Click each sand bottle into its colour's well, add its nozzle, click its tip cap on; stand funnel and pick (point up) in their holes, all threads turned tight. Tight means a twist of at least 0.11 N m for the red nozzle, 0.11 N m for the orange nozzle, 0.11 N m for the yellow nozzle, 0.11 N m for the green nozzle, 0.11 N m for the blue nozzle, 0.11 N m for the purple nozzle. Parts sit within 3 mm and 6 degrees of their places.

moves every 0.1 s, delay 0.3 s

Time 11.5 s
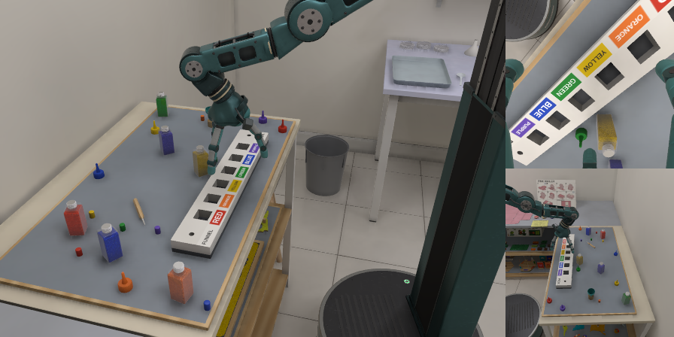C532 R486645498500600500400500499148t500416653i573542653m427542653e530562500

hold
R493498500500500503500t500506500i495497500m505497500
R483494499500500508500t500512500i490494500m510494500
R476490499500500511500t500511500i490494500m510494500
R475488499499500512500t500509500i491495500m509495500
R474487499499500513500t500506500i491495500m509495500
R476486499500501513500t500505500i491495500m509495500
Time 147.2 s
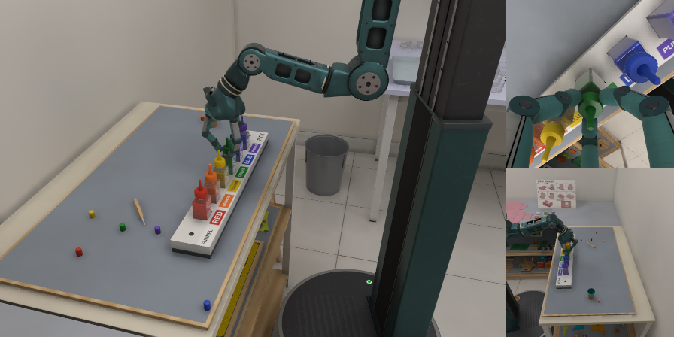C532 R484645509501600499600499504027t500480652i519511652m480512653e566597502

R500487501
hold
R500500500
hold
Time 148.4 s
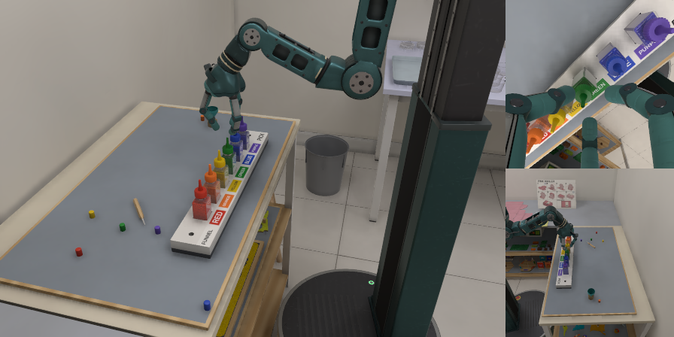C532 R484633516501600501600499498038t500473652i524514652m476514653e563597504

B500500438
B500500432
B500500427
R501500501 B500500422
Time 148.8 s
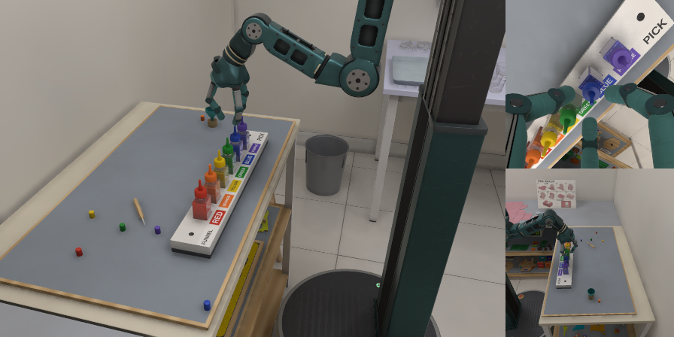C532 R488633532501600501599499483038t500473652i524514652m476514653e563597507

B500500419
B500500416
B500500414
B500500413
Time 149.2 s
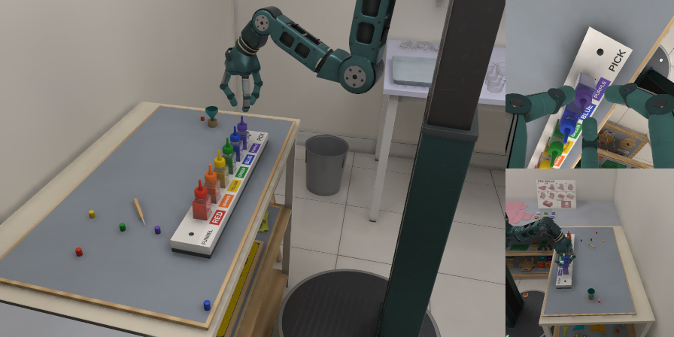C532 R497633553501600500592499462038t500473652i524514652m476514653e565597512

B500500412
B500500413
B500500415
B500500417
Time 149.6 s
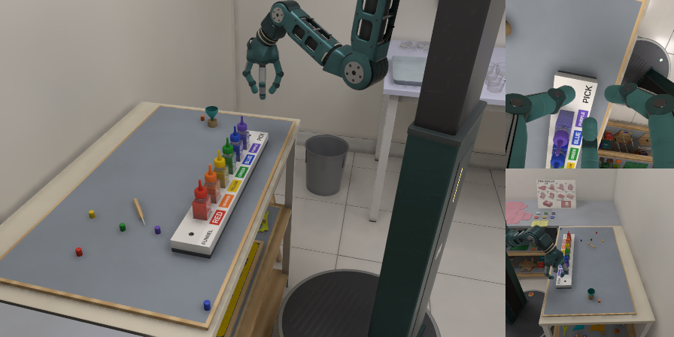C532 R512633574501600500580499440038t500473652i524514652m476514653e568597517

B500500420
B500500424
B500500430
B500500434
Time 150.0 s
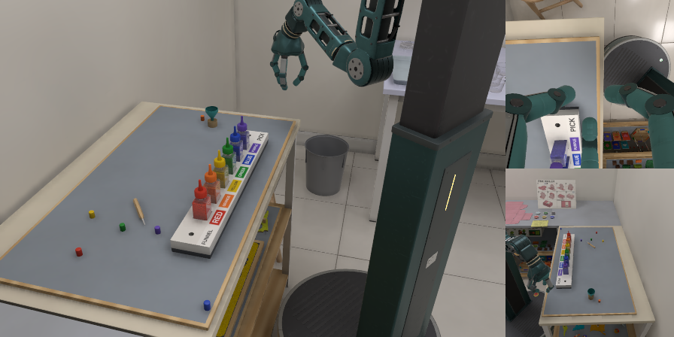C532 R532633589501600500563499423038t500473652i524514652m476514653e573597521

R499500500 B500500441
B500500448
B500500455
B500500463
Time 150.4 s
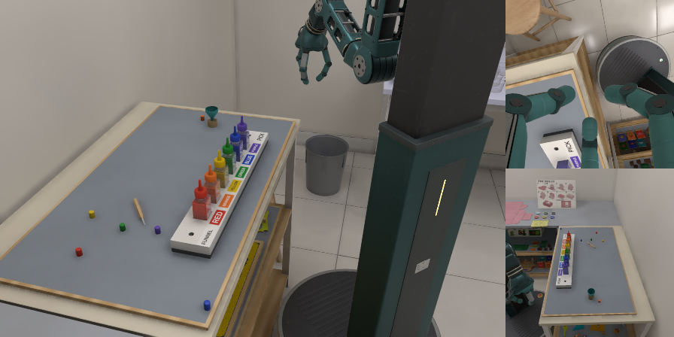C532 R549633598501600500548499412038t500473652i524514652m476514653e576597523

B500500472
R499500499 B500500480
B500500488
B498500496
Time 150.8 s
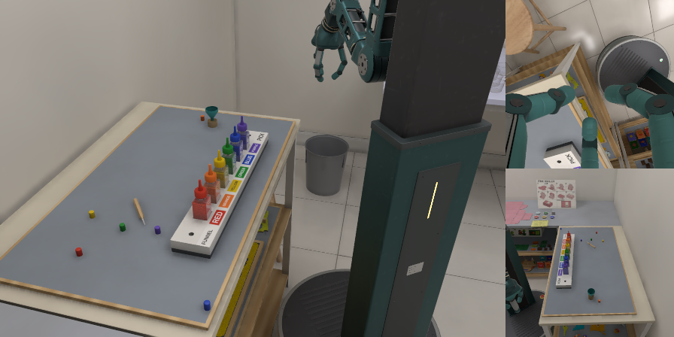C532 R560633602501600500537499407038t500473652i524514652m476514653e579597524

B489500505
B474500512
B458499518
B447499522
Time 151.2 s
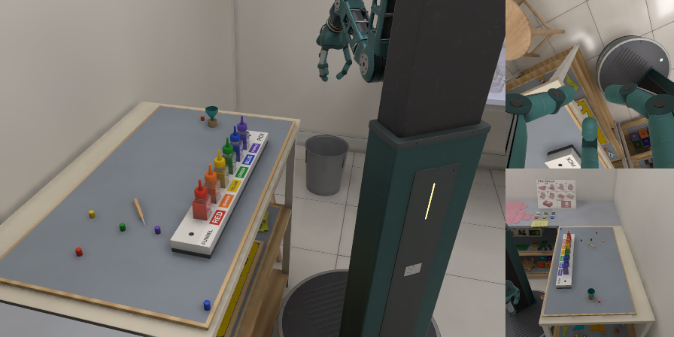C532 R562634601501600499536499407038t500473652i524514652m476514653e580597523

R501497494501499500500 B440499524
B439499524
B442499524
B451499521
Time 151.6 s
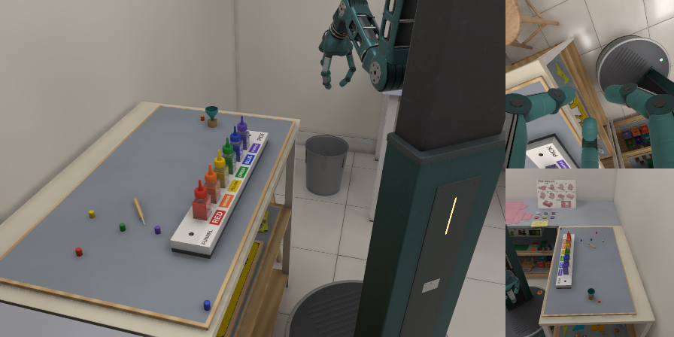C532 R563633580501600500541499409038t500473652i524514652m476514653e585597504

B463499515
R500501502 B479500509
hold
R499502504
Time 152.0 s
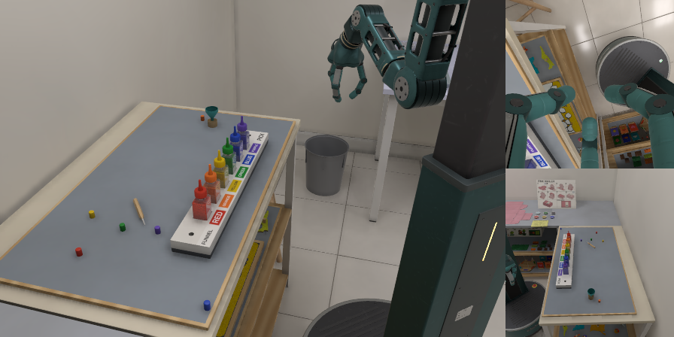C532 R566633559501600500547500412038t500473652i524514652m476514653e593597484

hold
hold
hold
hold
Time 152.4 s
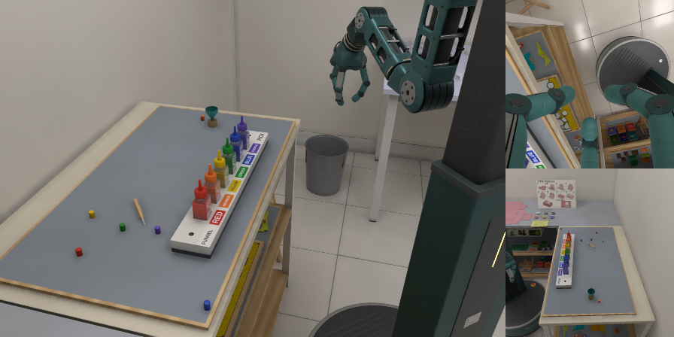C532 R566634558501600500548499412038t500473652i524514652m476514653e593597482

R490500500500495500500t500502499i498499499m503498499
R476502505500490500500t500507498i491495497m509495497
R457502507499482500500t500503500i496498499m504498499
R443501506499476500500t500507498i490494496m510495496
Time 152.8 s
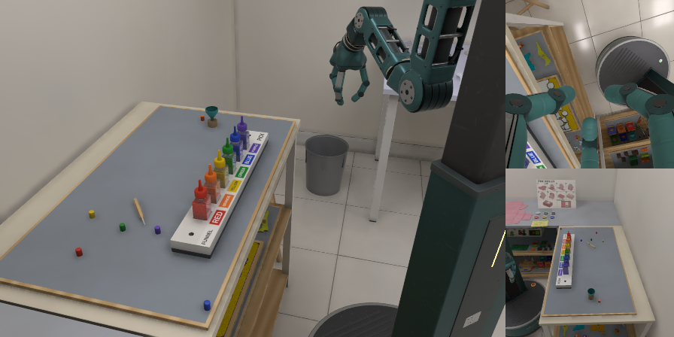C532 R565633557501600500550499413037t500473652i524514652m477513653e593597483

R435499501499472500500t500497502i504502502m496502502
R434498495500473500500t500496501
R435497490500473501500
R435496486500474501500
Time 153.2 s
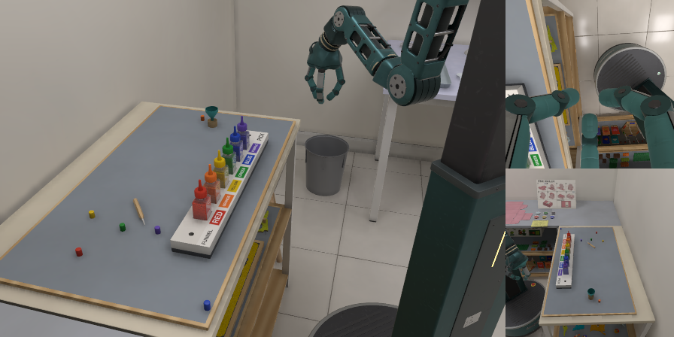C532 R544634559502600499574498433022t500479651i516509650m484509650e587595493

R437495482500475502500
R438494478500475502500
R440493473500476502500
R445494471500478502500
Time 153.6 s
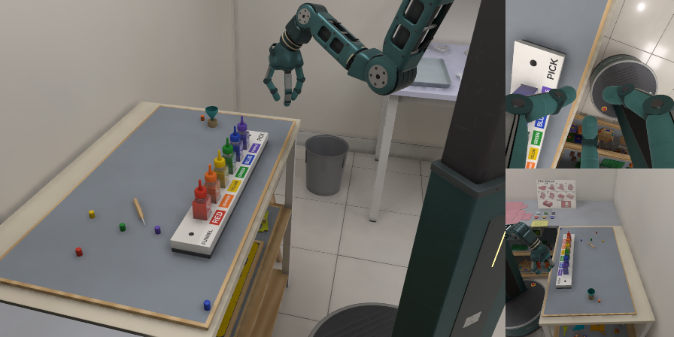C532 R517633554502600500593498464034t500474652i522513653m478513653e575592500

R462500478499485502500
R480507488499492501500
R494507496500497501500
R499503499500499501500
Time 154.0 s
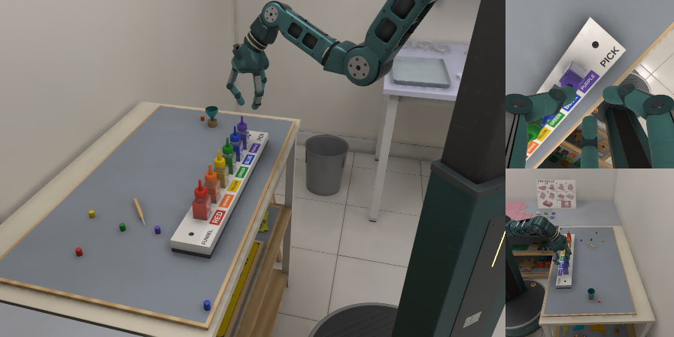C532 R496631543501600500600499494034t500474652i522513653m478513653e564588503

hold
hold
R498507498501484496500
R496515496501466491500
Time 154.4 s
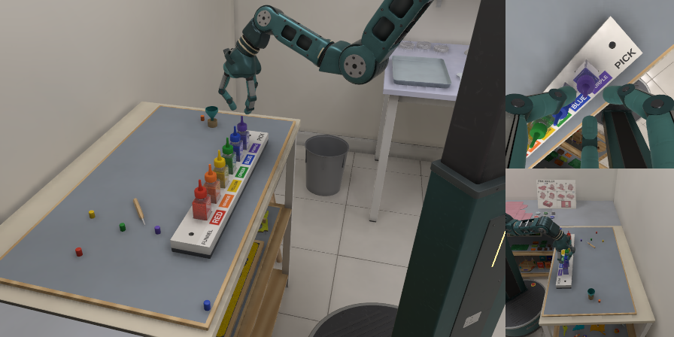C532 R494633542500600500600500497034t500474652i522513653m478513653e563588503

R496522496502452491500
R497526498502445494500
R499525499501442498500
R500519499500441500500
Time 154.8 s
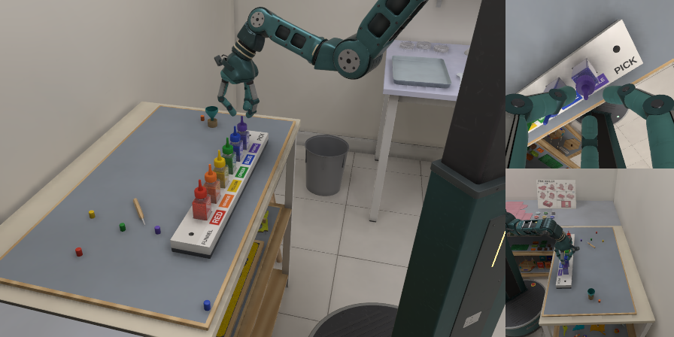C532 R493638541509600504593491536034t500474652i522513653m478513653e558584506

R501510500500441501500
R500503500500441501500
R500500500500442500500
R500500500500441499500
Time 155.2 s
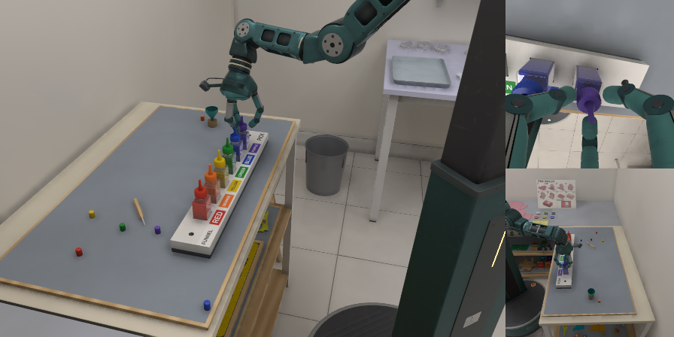C532 R493646541504599511536488593034t500474652i522513653m478513653e549576512

R500500500500441499500
R500499500499441500500
R500499500499441500500
R500499500500441500500
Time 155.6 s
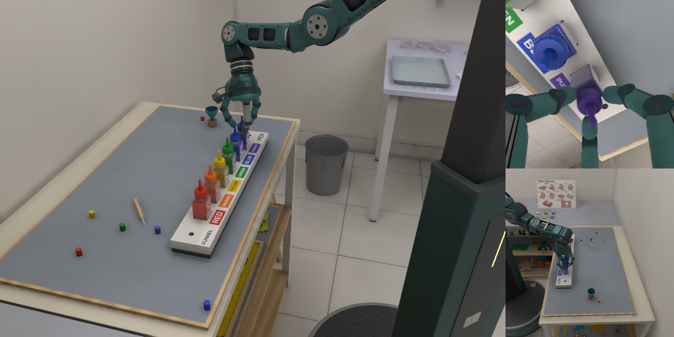C532 R493647541495599511455488589034t500474652i522513653m478513653e540567515

R500499500500441500500
R501500500500441500500
R500500501500441500500
R500501500501442500500
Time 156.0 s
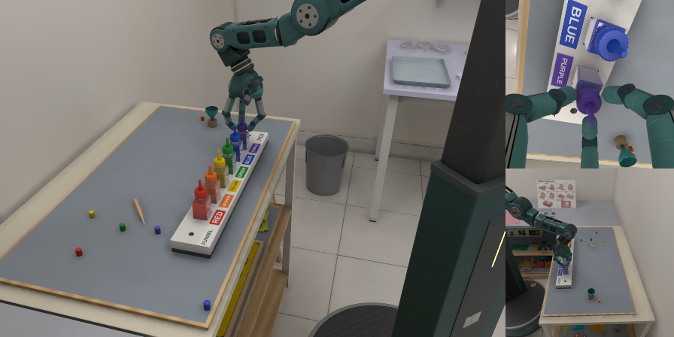C532 R493646541489599503404488526034t500474652i522513653m478513653e536564513

R500500500501441500500
R500500500501441500500
R500500500500441500500
R500500500500441500500
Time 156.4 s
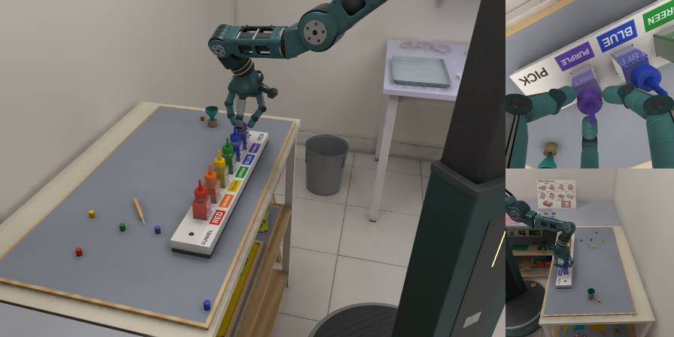C532 R493646541490599494417488446034t500474652i522513653m478513653e541573506

R500500500501441500500
R500500500501442500500
R500501499500441500500
R500500500500443500500
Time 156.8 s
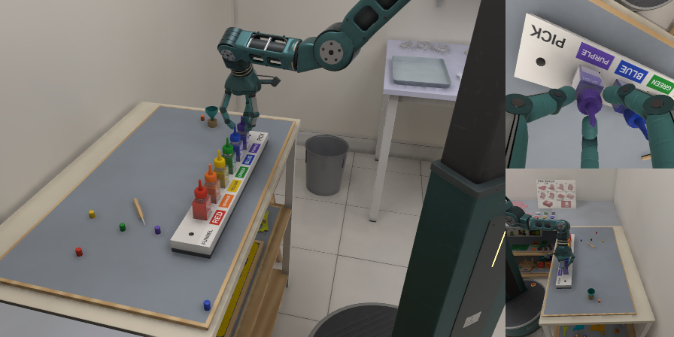C532 R493646541498599489484488402034t500474652i522513653m478513653e550581501

R500500500500448500500
R500500501500457500500
R500500501500474501500
hold
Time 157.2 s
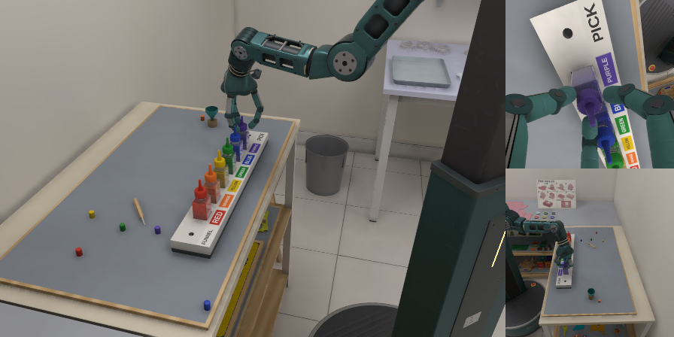C532 R493646541507599491559488420034t500474652i522513653m478513653e557585500

hold
R501500499500500500500
hold
hold
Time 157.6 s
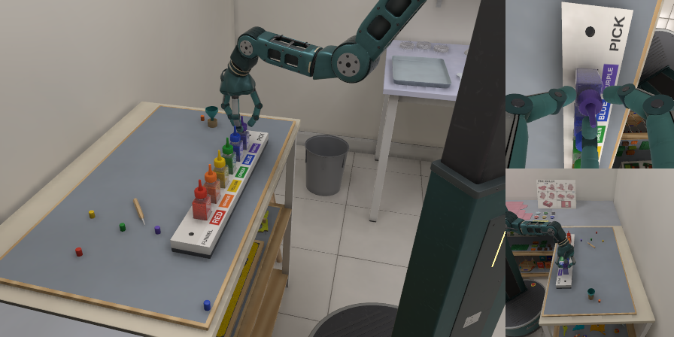C532 R493646541508599493576489436034t500474652i522513653m478513653e558586501

Rt500503500i497498500m503498500
R500500500500501499500t500505500i495497500m504498500
hold
R500500500500503500500t500504498i494496497m507496497
R500501500500516500500t500512494i484491491m517490491
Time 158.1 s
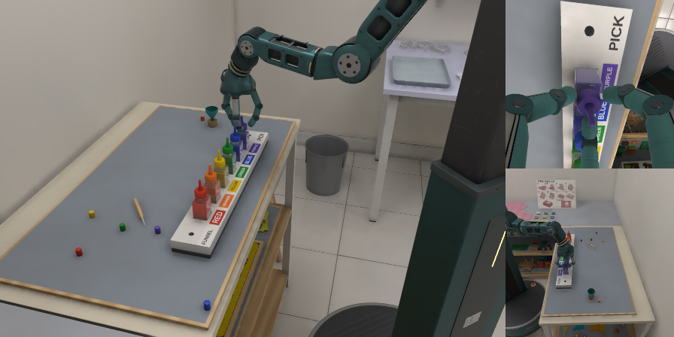C532 R493646541509599493576489436030t500477652i520512653m480511653e558586500

R500501500500531500500t500514494i482490490m518489490
R500500500500545500500t500512495i484491492
R500500500500554500500t500515493i481489489m519489489
R500500500500558500500
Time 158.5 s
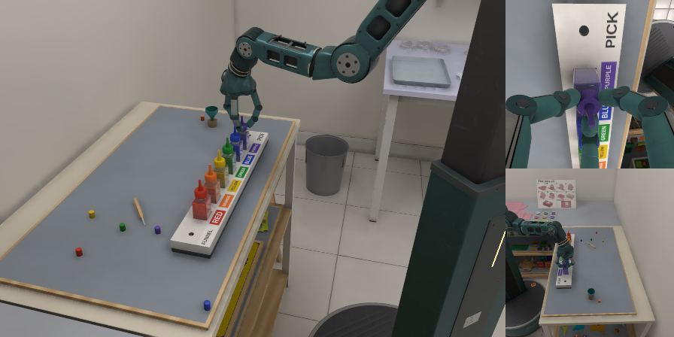C532 R493647541506599490554488417022t500480651i517510651m484509652e557585500

R500500500501559500500t500517492i479488487m521488487
R500500500500559500500t500518491i478487486m523487486
R501500500500559500500i477486486m523486485
R501499500500558500500i478487486m523487486
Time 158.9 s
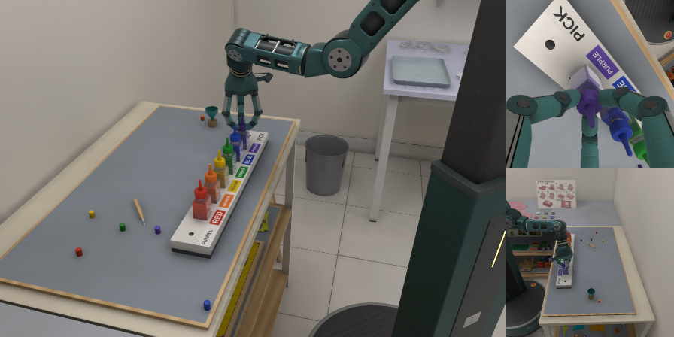C532 R493647541498599489486488402022t500480651i516509651m484509652e551581501

R500499500500558499500m522487486
R500500499499559499500
R500499499500558500500t500517492i479487488
R500499499500558500500
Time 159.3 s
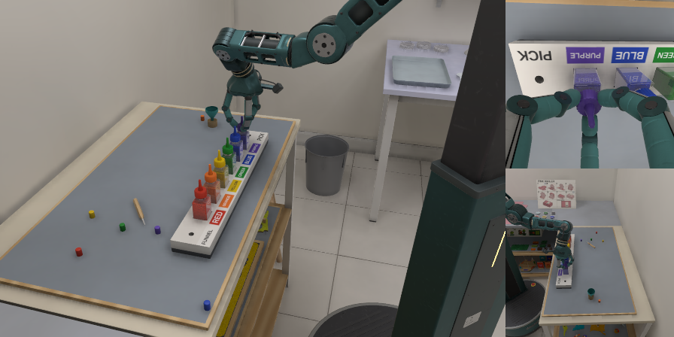C532 R493647541490599494418489444021t500480651i516509651m484509651e542573506

R500500499500558500500
R500500499500559500500i480487487m521487487
R500499499500559500500t500516492i481488488m520488488
R500499499499558500500t500515493i482488489m519488489
